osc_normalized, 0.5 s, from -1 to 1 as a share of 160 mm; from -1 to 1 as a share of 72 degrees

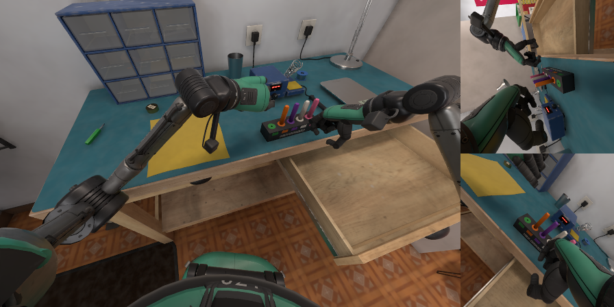R 479 -234 934, 0 0 -100, 82 58 0, 16, tips 18 25 107, 17 68 108, 6 43 74, -10 40 66, -21 39 59. L 534 -18 1018, 86 0 -52, 0 100 1, 16, tips 17 -26 106, 17 -69 107, 7 -44 74, -10 -40 66, -21 -39 60. Base. Head 5 44. Camera 141 7 1274, 61 6 -79, 9 -100 -1

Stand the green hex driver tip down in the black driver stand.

[0.000, 0.000, 0.000, 0.000, 0.000, 0.000, 0.67, 0.000, 0.000, 0.000, 0.000, 0.000, 0.000, 0.000, 0.000, 0.000, 0.000, 0.000, 0.000, 0.000, 0.000, 0.000, -0.099, 0.541, -0.084, -0.057, 0.166, 0.402, 0.68, 0.000, 0.000, 0.000, 0.000, 0.000, 0.000, 0.000, 0.000, 0.000, 0.000, 0.000, 0.000, 0.000, 0.000, 0.000, 0.000, 0.000, 0.000, 0.000, 0.000]
